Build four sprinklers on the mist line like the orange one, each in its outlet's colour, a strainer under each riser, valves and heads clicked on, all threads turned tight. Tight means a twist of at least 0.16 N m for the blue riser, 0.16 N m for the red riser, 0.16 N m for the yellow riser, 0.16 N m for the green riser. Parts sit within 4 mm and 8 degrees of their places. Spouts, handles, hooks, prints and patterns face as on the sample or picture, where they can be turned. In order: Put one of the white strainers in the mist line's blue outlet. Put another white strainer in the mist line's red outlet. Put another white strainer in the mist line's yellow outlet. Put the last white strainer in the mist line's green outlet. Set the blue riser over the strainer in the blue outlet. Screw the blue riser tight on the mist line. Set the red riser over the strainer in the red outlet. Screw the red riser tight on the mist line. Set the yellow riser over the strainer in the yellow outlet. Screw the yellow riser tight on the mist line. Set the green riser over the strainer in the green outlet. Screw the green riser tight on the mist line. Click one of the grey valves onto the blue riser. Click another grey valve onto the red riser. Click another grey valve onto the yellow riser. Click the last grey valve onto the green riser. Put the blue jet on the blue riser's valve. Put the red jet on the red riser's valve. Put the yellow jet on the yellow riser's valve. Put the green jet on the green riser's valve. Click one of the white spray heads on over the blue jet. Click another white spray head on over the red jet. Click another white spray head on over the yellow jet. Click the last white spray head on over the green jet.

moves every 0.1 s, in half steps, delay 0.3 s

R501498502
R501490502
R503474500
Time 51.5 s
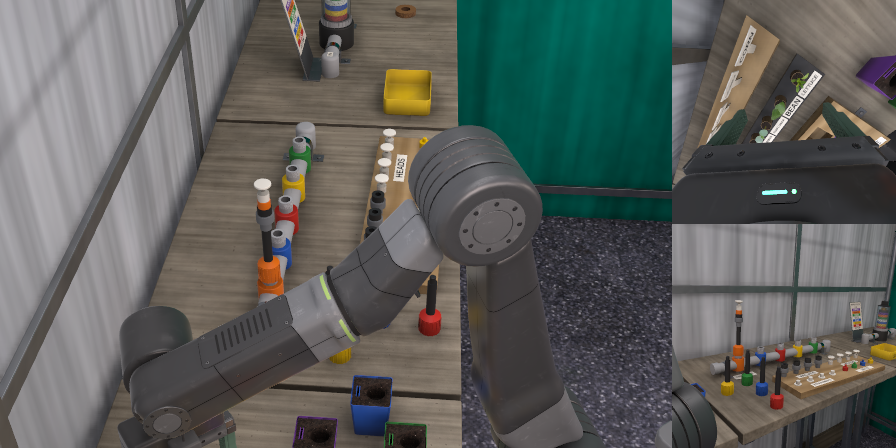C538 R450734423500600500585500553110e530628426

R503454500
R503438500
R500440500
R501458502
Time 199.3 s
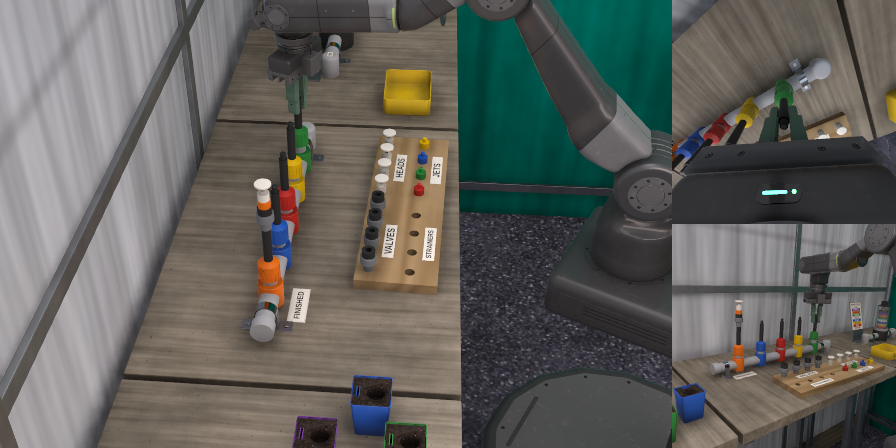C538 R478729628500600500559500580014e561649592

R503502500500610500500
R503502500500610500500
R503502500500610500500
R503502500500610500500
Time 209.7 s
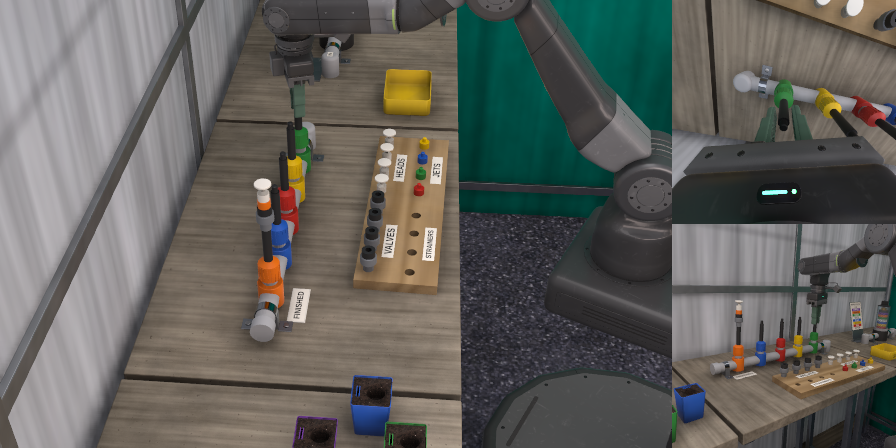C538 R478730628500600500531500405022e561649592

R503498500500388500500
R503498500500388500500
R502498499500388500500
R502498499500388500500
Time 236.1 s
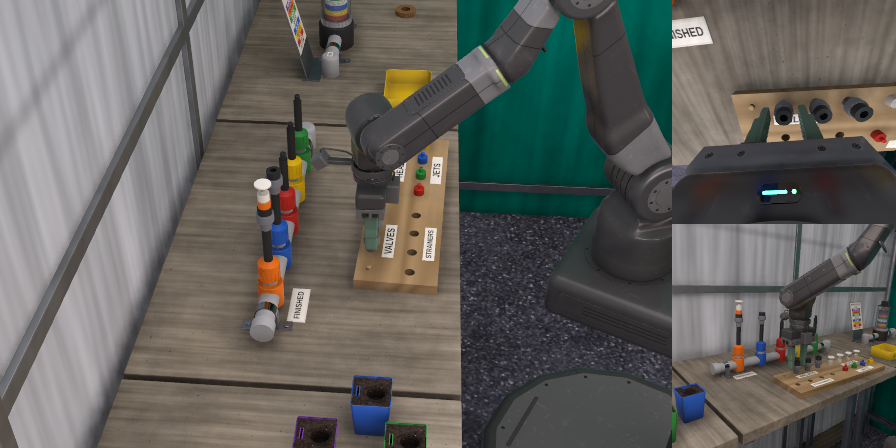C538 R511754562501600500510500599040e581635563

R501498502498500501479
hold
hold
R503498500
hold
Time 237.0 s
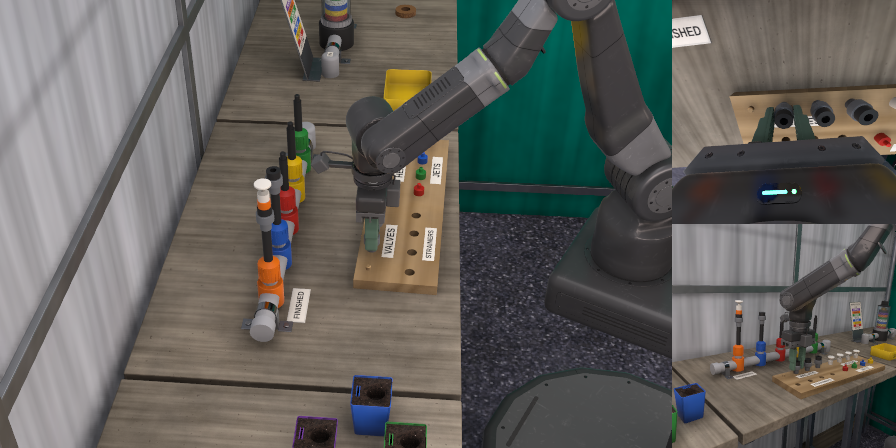C538 R511755562500600500510500599026e581635563

R501466502
R497438502
R488414507
R472404516
R452408527
R439416532
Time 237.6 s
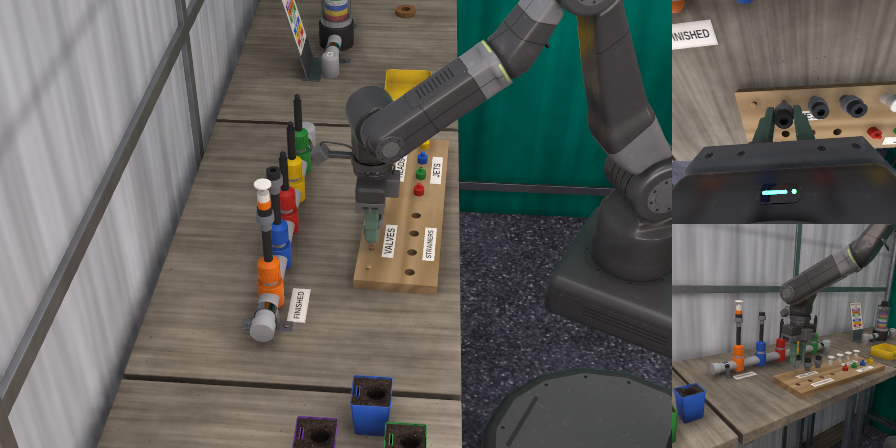C538 R511748562500600500510500599026e584633564

R431422535
R425428537
R421438541
R421456541
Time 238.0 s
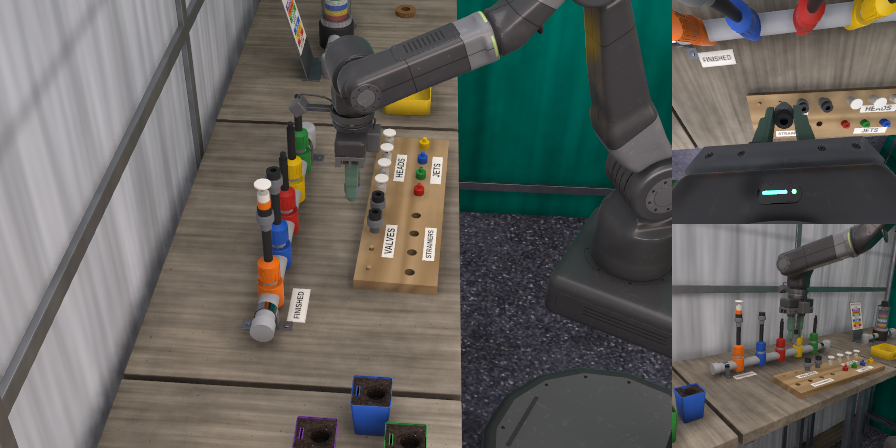C538 R501729567500600500510500599026e586632567

R425476540
R439492532
R459500522
R479502511501500502500
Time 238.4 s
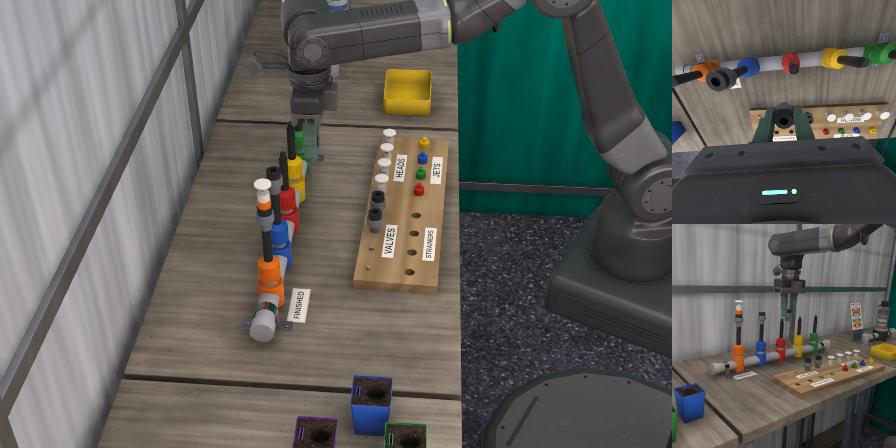C538 R484715576501600499510500599026e574638570

R494500505
hold
hold
hold
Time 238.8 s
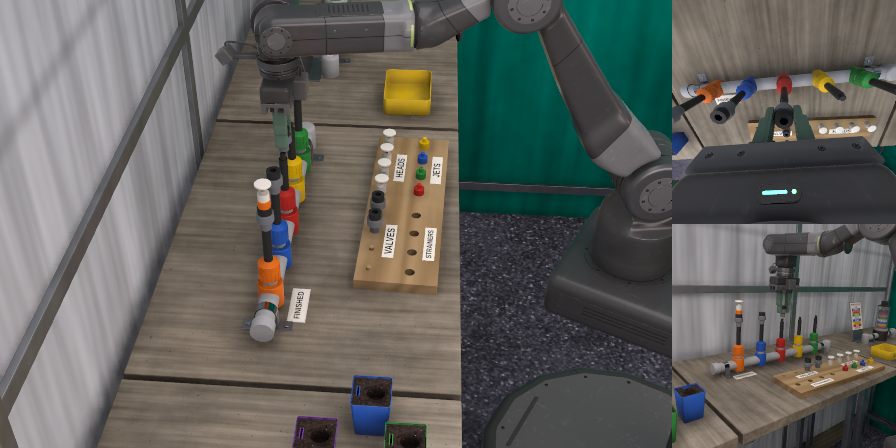C538 R474715581501600500510500599026e565644571

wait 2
R503502500
R503506500
R503510500
R503512500
R503518500
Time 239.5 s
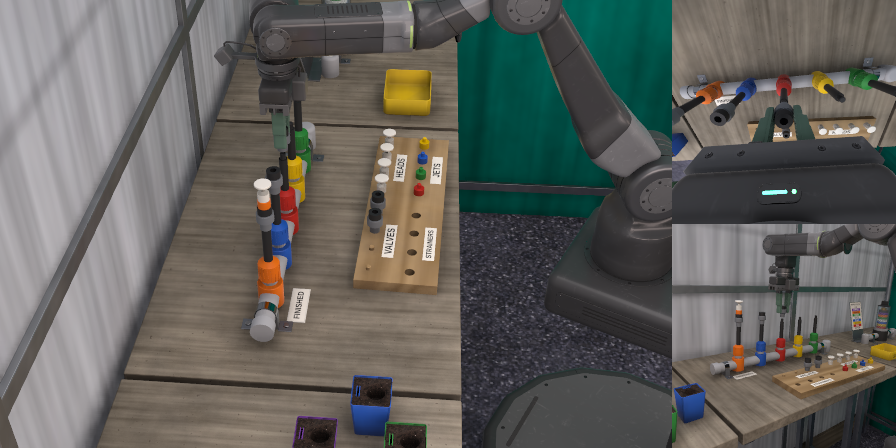C538 R474715581500600500510500599026e565644571

R504524502
R503532500
R503536500
R503536500
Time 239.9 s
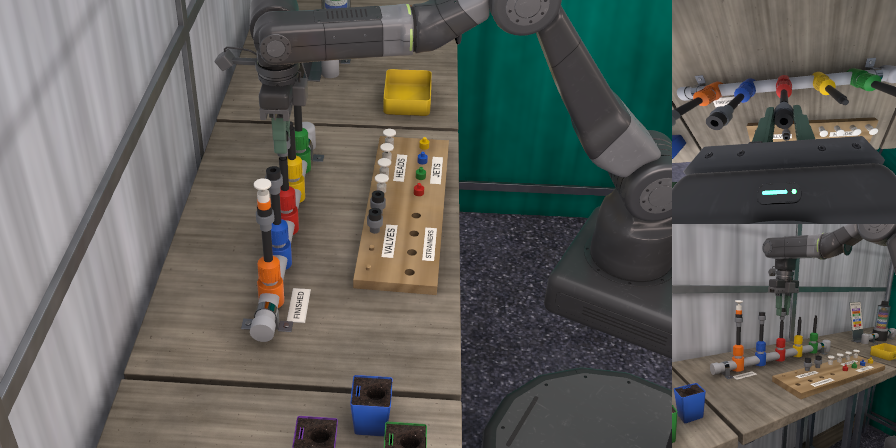C538 R474718581500600500510500599026e565644571

R503530500
hold
R503532500
hold
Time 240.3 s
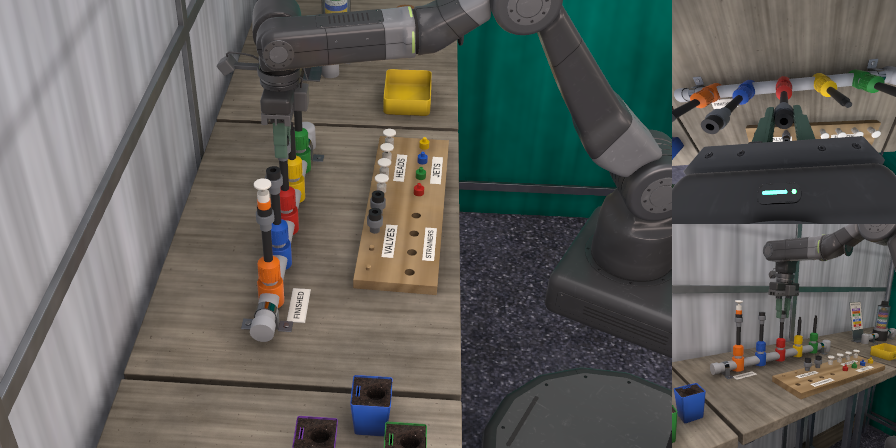C538 R474720581499600500510500600026e565644571

hold
R503518500
R503504500
R503498500
R503496500
R503494500
hold
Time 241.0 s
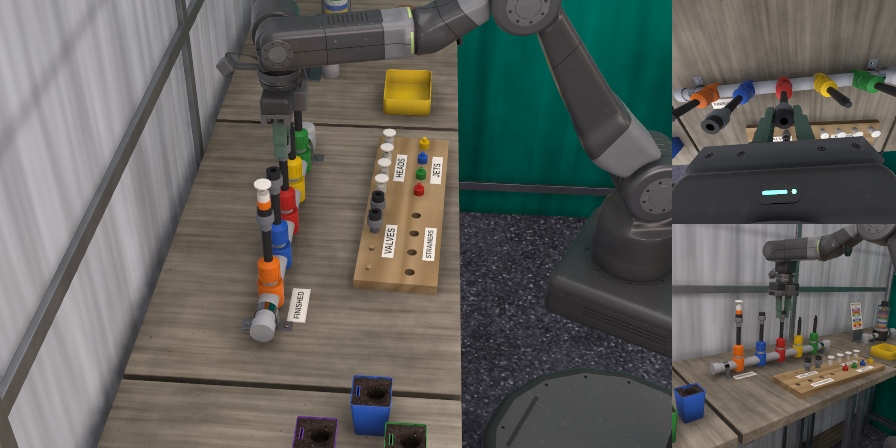C538 R474720581500600500510500599026e565644571

hold
R503494500500500500514
hold
hold
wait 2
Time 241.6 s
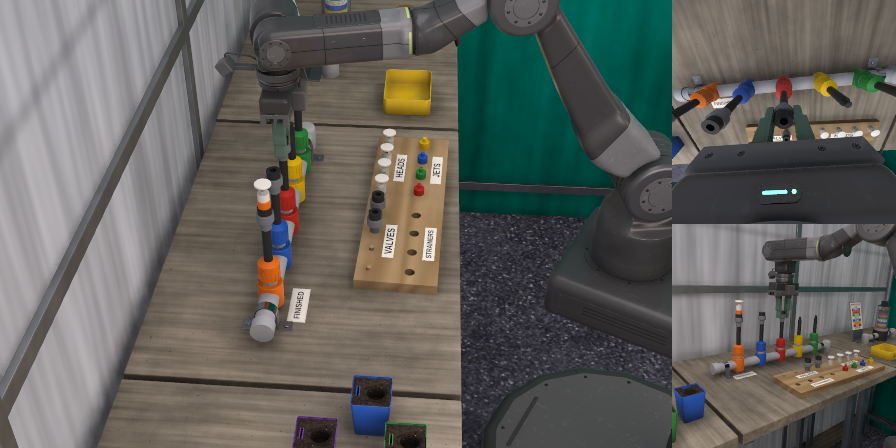C538 R474720581501600500510500599026e564645571

hold
R504490502
R504470502
R506442501
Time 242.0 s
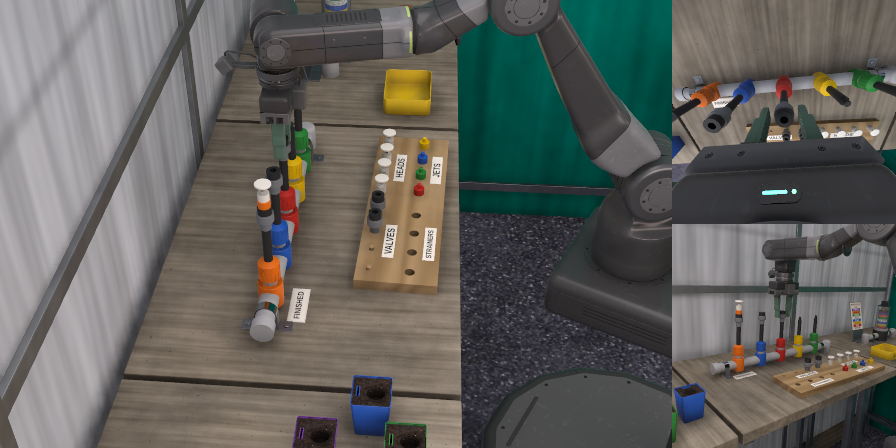C538 R474719581500600500510500599040e564645571

R510416500
R528436496
R558494493
R575546490
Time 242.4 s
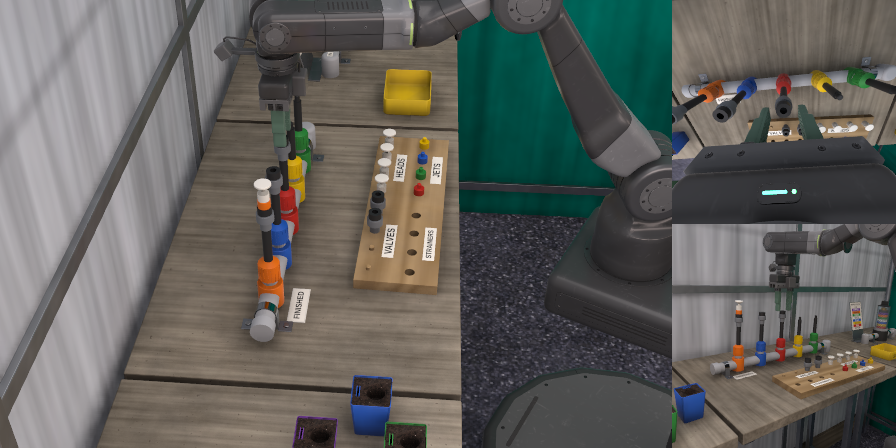C538 R474711581500600500510500599040e565644571

R577568491
R571578491
R568580490
R569580492
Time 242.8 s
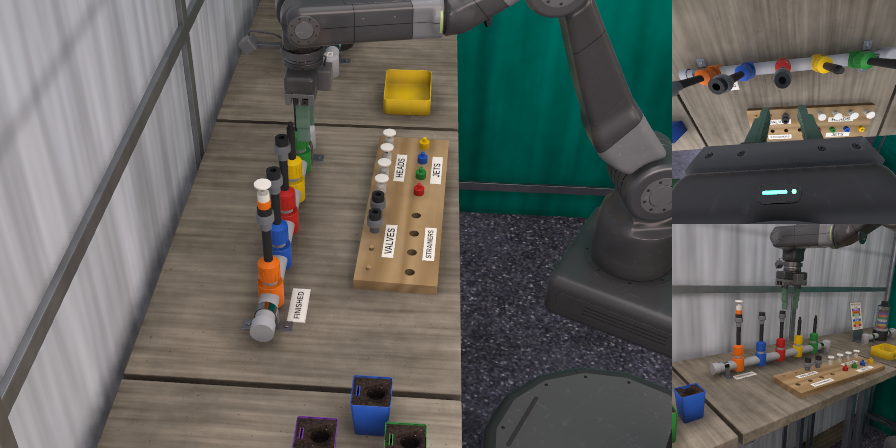C538 R486712579500600500510500599040e575637571

R569582492
R565578493
R559572492
R548556493
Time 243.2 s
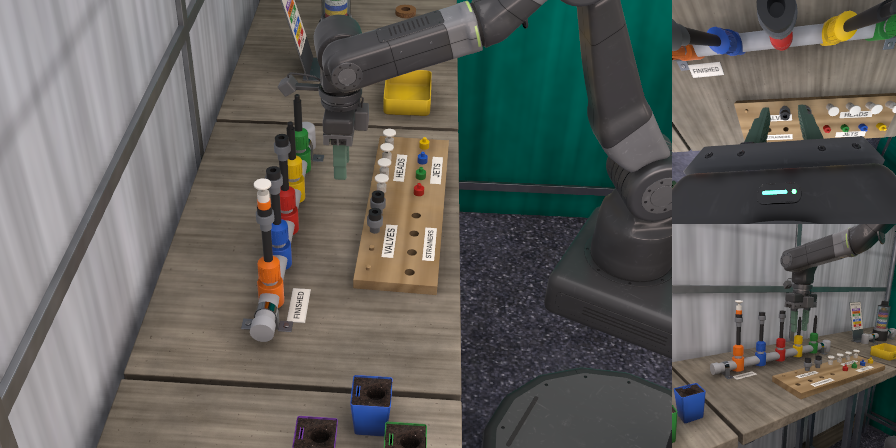C538 R500730577500600500510500600040e584633570

R535538496
R520520500
R508508501
R503500500
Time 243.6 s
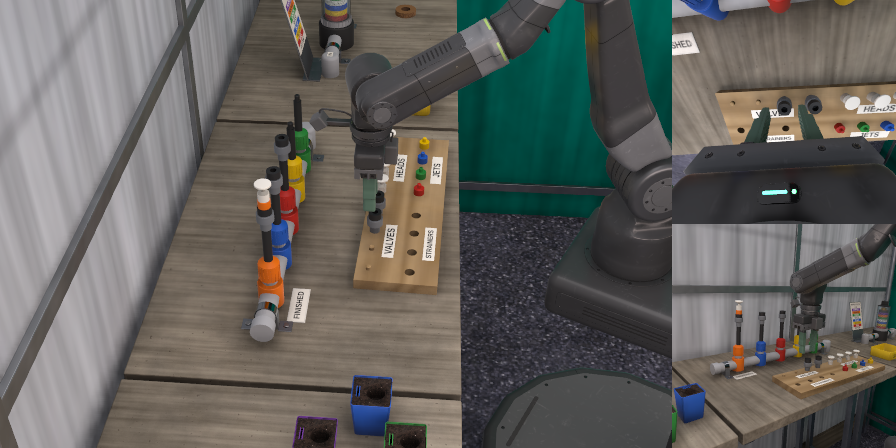C538 R512744575500600500510500600040e587632570

hold
hold
R501518502
R501538502
R501544502
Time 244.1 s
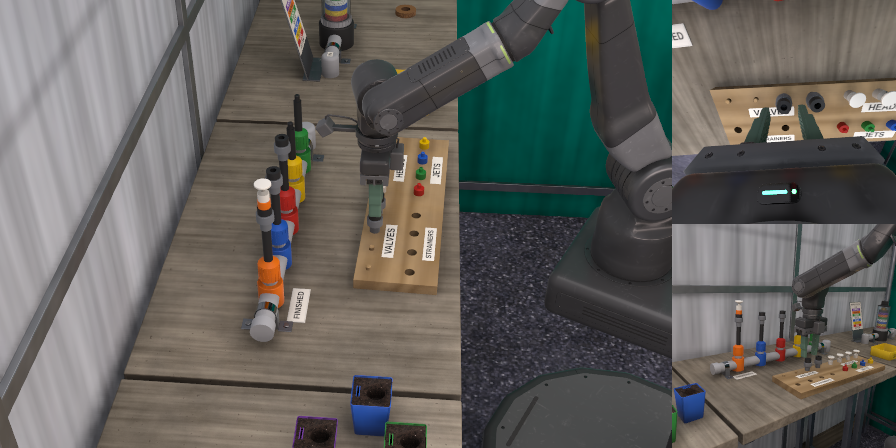C538 R513746575500600500510500599040e587632569

R503536500
R503520500
hold
hold
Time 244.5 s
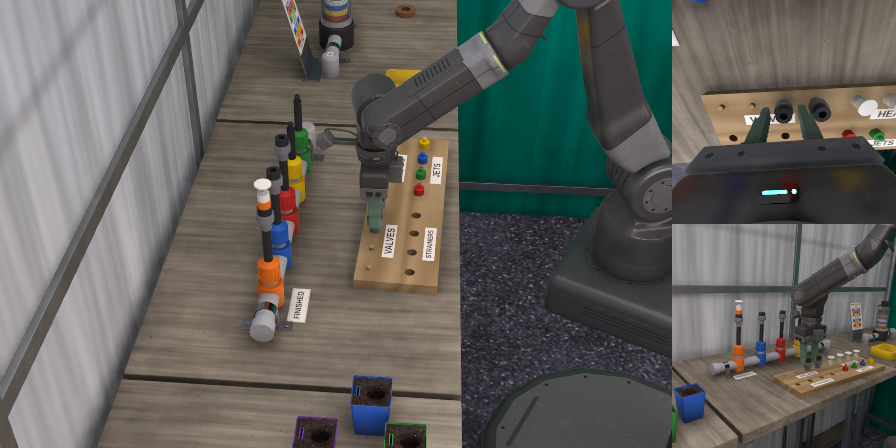C538 R513753575501600500510500599040e583633569

hold
R501500502500500500479
hold
hold
hold
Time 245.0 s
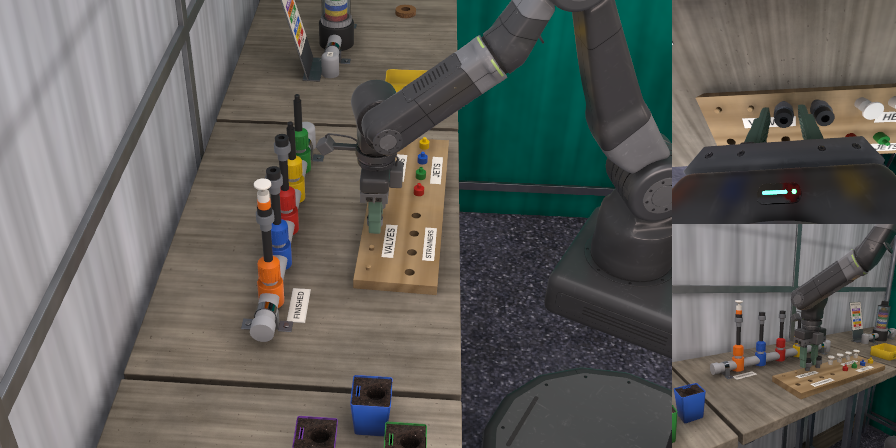C538 R513755575500600500510500599040e581634569

hold
hold
R502486499
R503462500500500500490
R493436508
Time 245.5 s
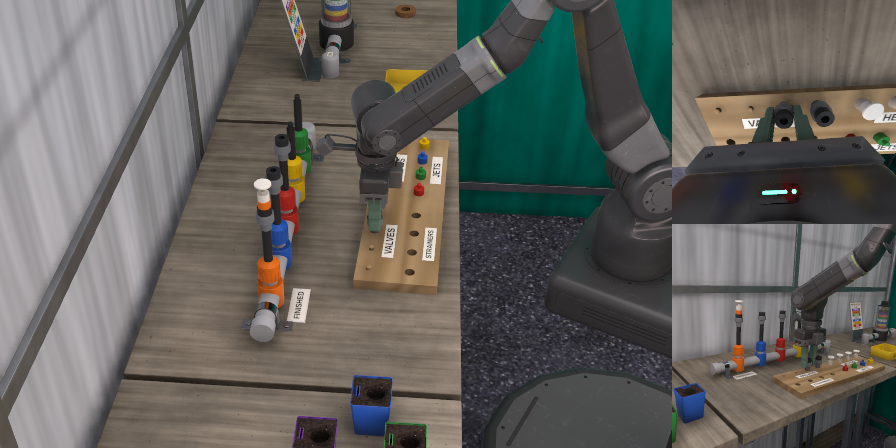C538 R513755575501600500510500599026e581634569

R476416521
R458410535
R446412544
R439418549
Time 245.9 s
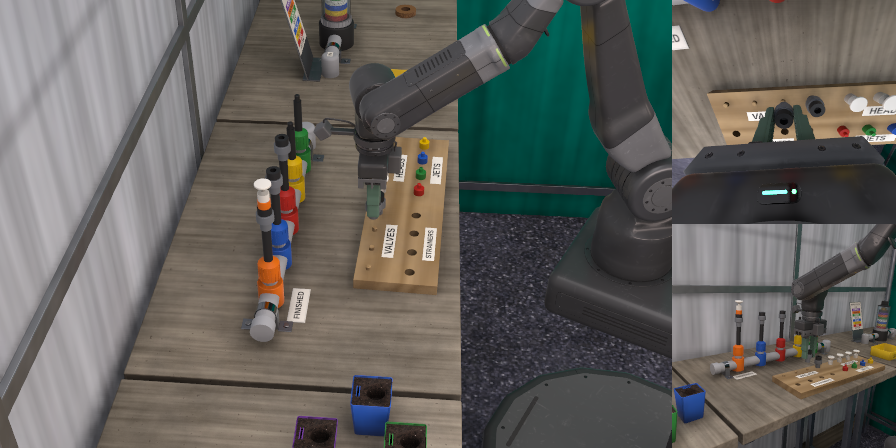C538 R512746576500600500510500599026e585632569

R436420552
R433426554
R428436558
R427454559
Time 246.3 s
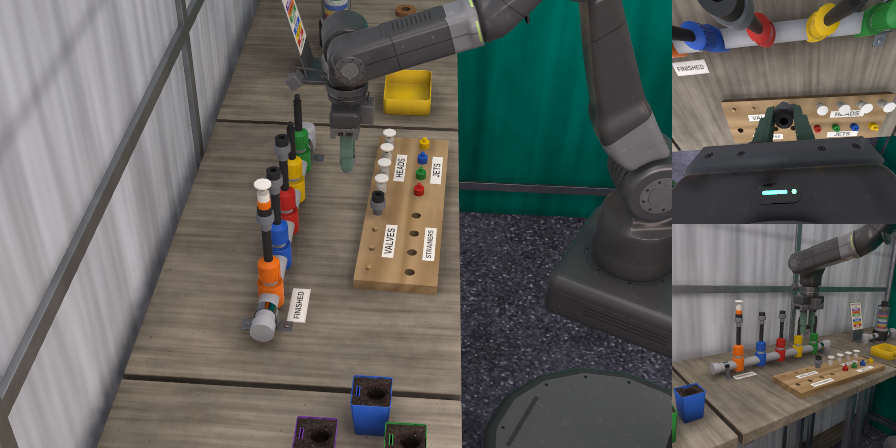C538 R499727586501600500510500600026e585632573

R430474557
R443490547
R462500532
R481502517
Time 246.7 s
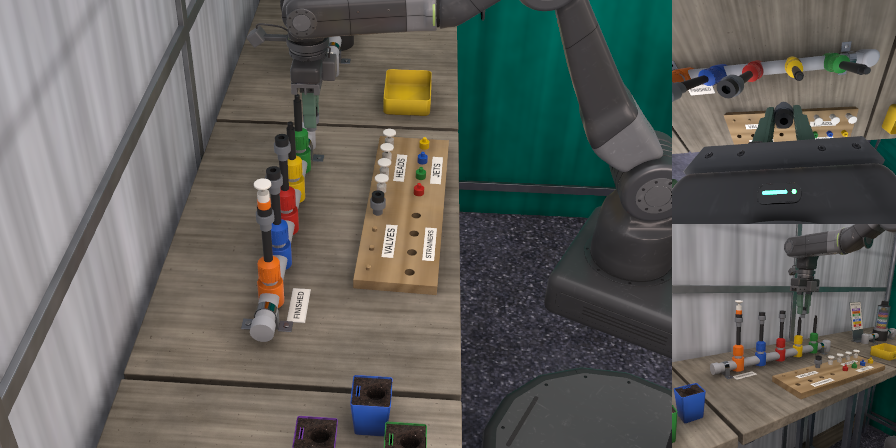C538 R484715598501600500510500600026e574638577

hold
hold
hold
hold
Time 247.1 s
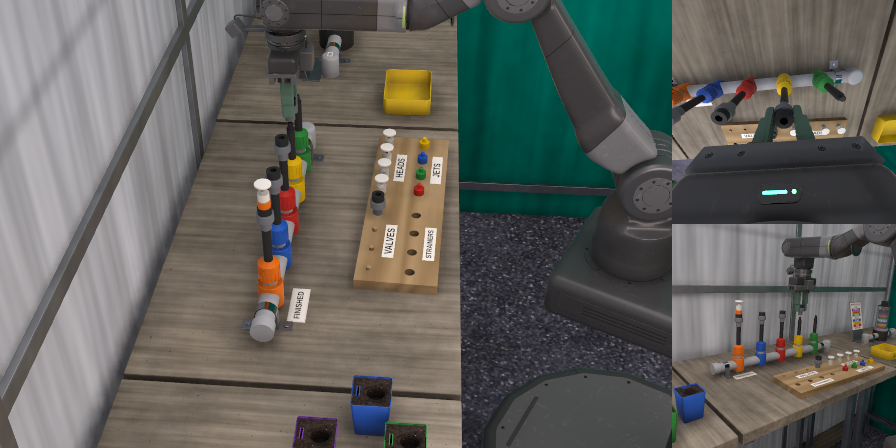C538 R476715604501600500510500600026e565644581

R501498502
hold
hold
hold
R504504502
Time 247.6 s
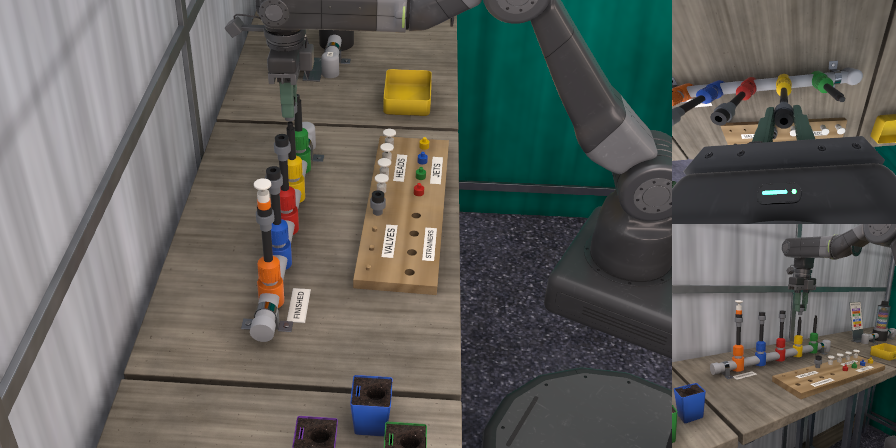C538 R476715604501600500510500599026e565644581

R504508502
R503510500
R503510500
R503516500
R503524500
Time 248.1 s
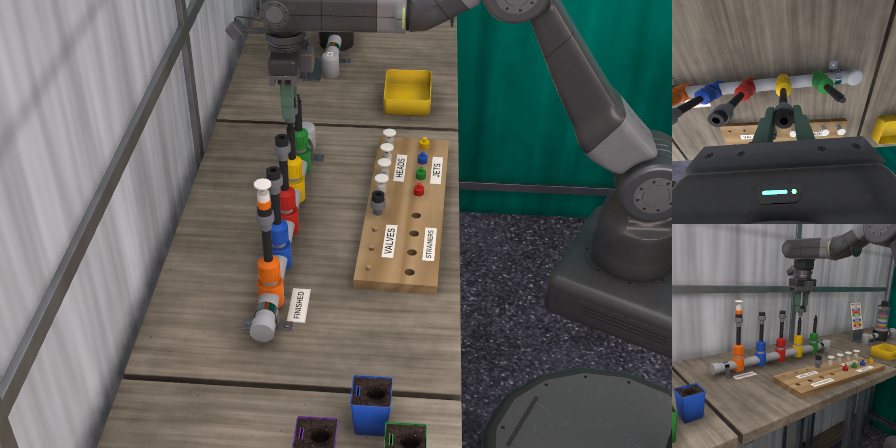C538 R476716605501600500510500599026e564645581

R503530500
R503534500
R503530500500500500500
R501530502
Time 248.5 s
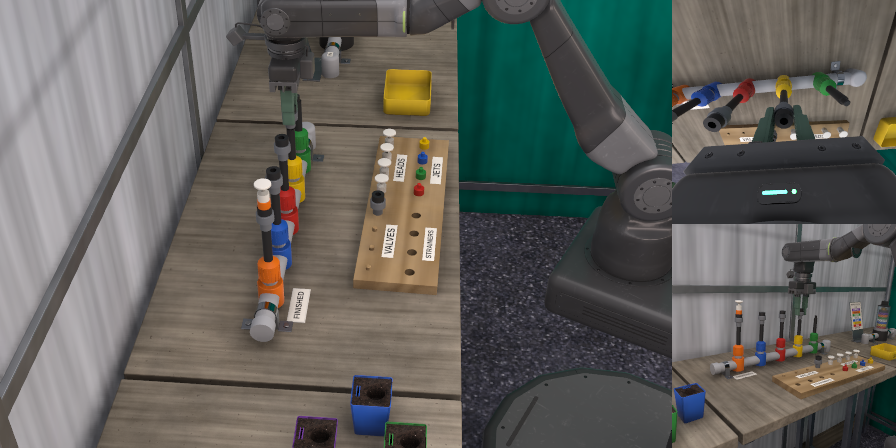C538 R476719604500600500510500600026e564645581

hold
hold
R503518500
R503506500
R503500500
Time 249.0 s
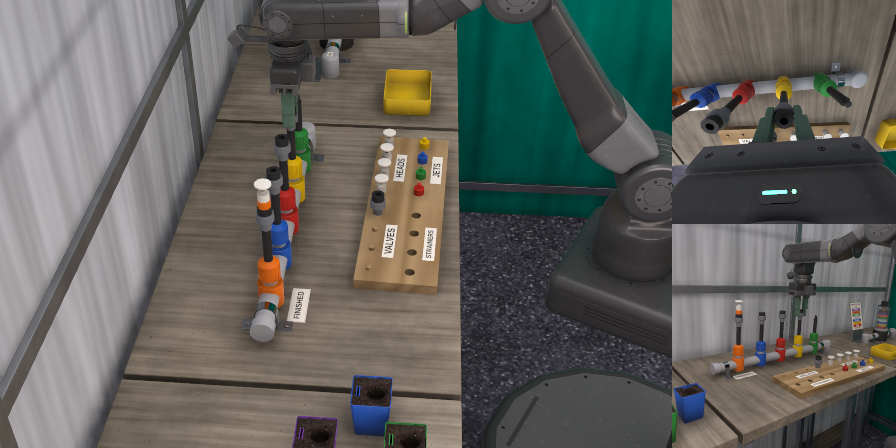C538 R476720604499600500510500600026e564645581

R503496500
hold
hold
R504496502500500500514
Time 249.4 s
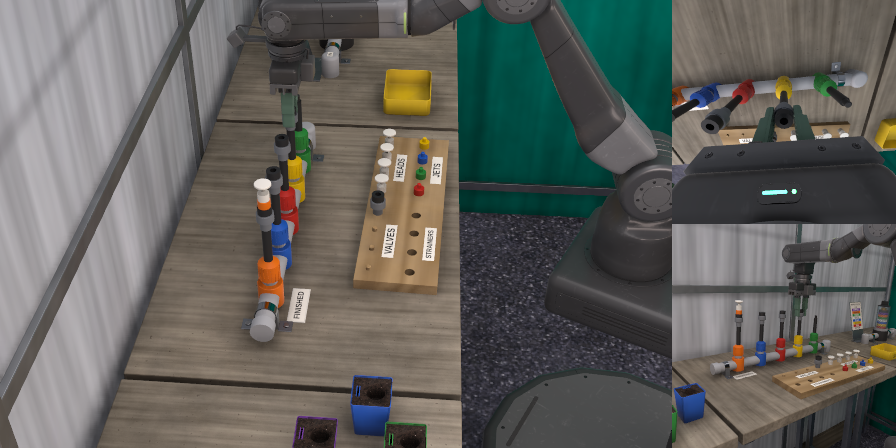C538 R476720604500600500510500600026e564645581

hold
hold
hold
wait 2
R502486499
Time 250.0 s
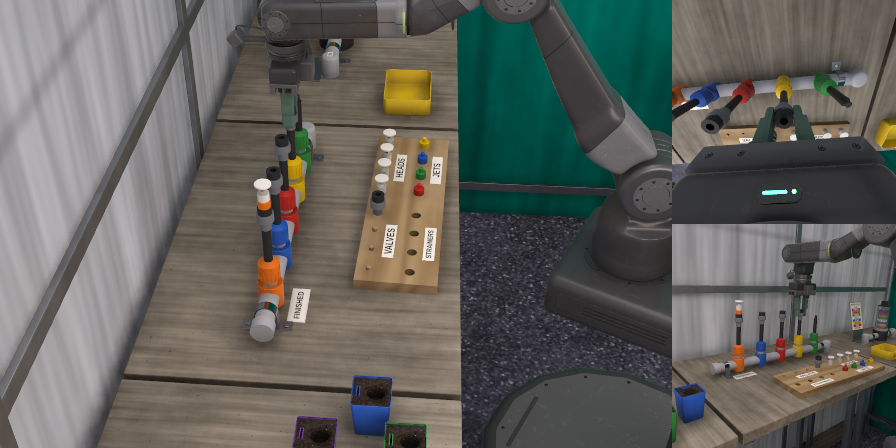C538 R476720604500600500510500600026e564645581

R502464499
R509436498
R519412495
R539422485
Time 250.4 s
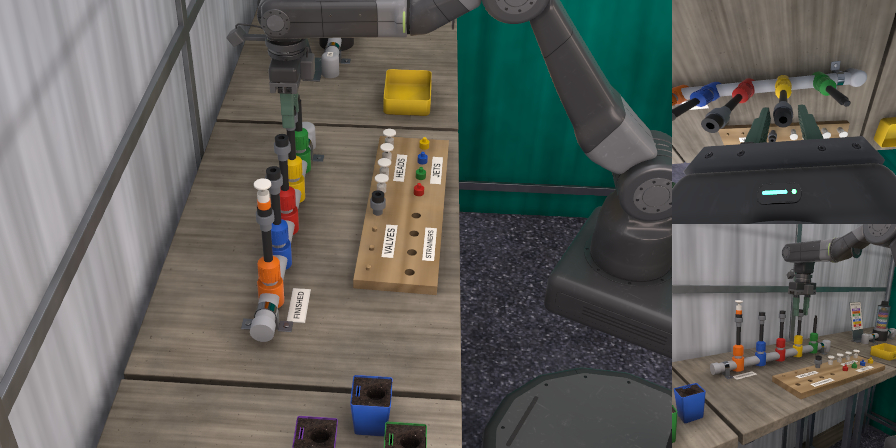C538 R476719605500600500510500600040e564645581

R564468476
R578520470
R575560470
R566584472
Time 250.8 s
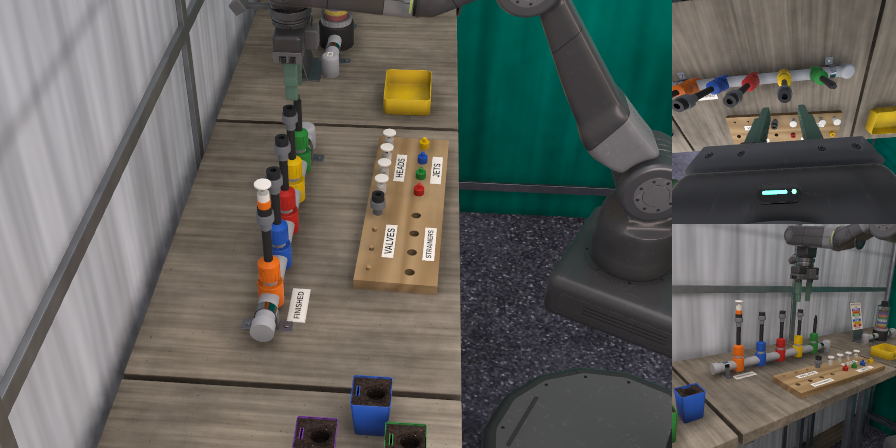C538 R480703603500600500510500600040e570641580

R562592475
R560592476
R562592475
R560588476
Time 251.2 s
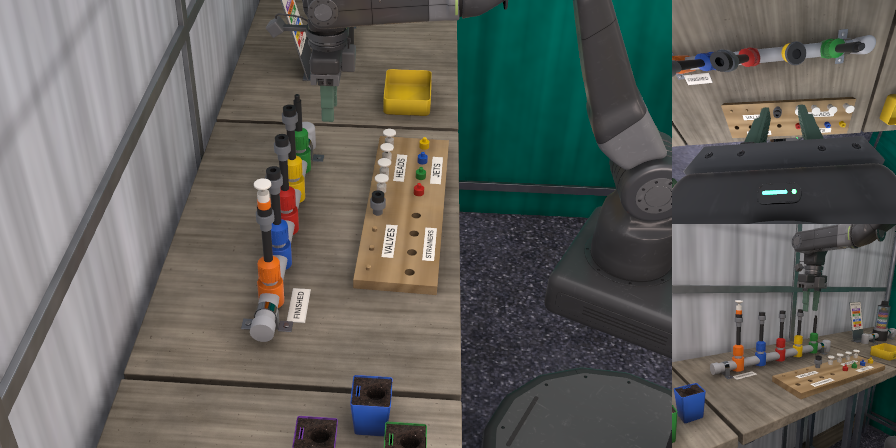C538 R495714596500600500510500599040e583633577

R557584479
R545570483
R531548488
R518526494
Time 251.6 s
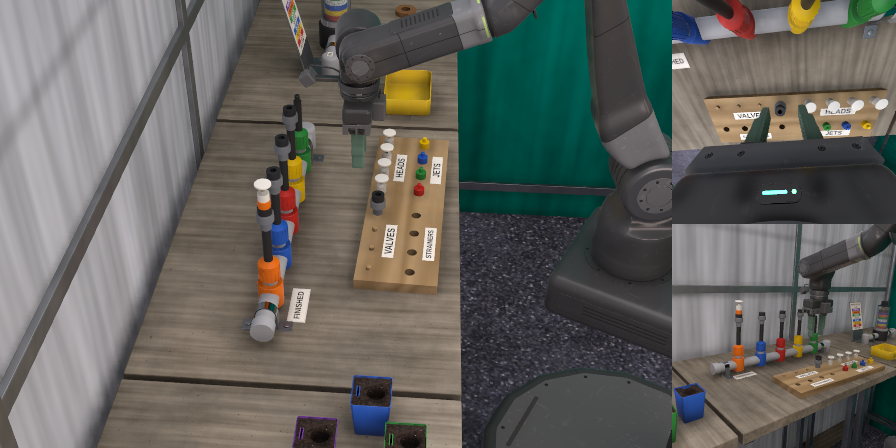C538 R508734591500600500510500599040e587631575

R509508498
hold
R503498500
hold
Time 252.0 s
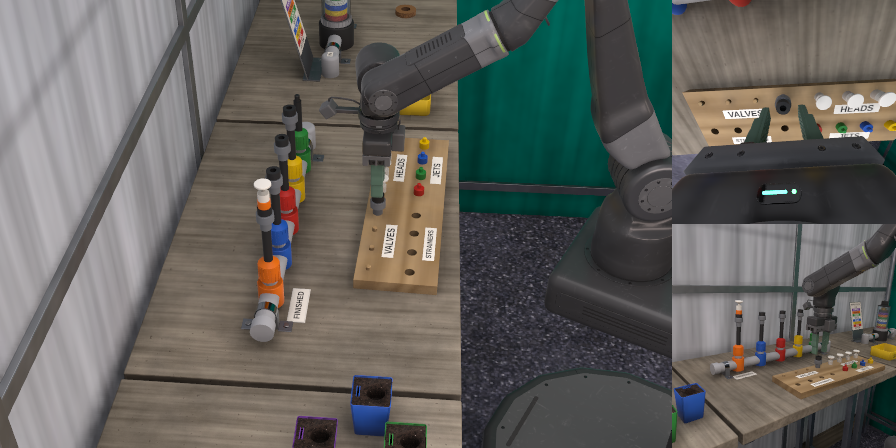C538 R515746588500600500510500599040e587631574

R502510499
R502528499
R501540502
R501540502
R503530500
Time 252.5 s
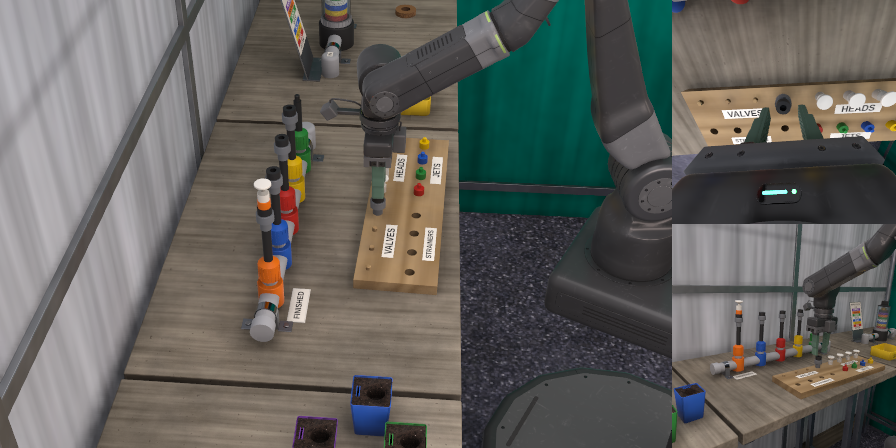C538 R515747588500600500510500599040e587631574

R502514499
hold
hold
hold
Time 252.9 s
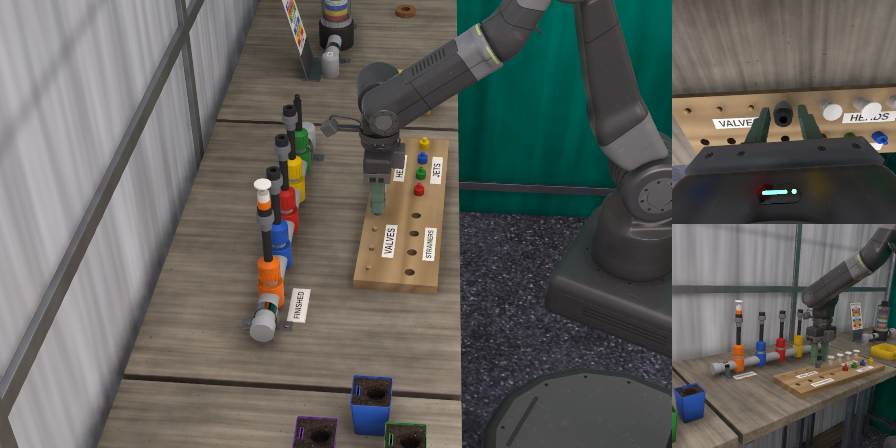C538 R515755588501600500510500599040e582634574

R503498500500500500479
hold
hold
hold
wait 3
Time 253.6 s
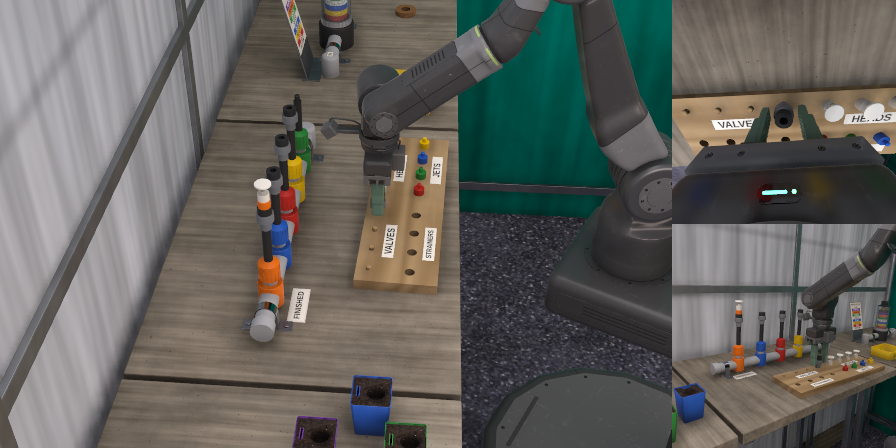C538 R515755588501600500510500600036e581634574

hold
R501488502500500500490
R501470502
R491450512
R473436531
R458432547
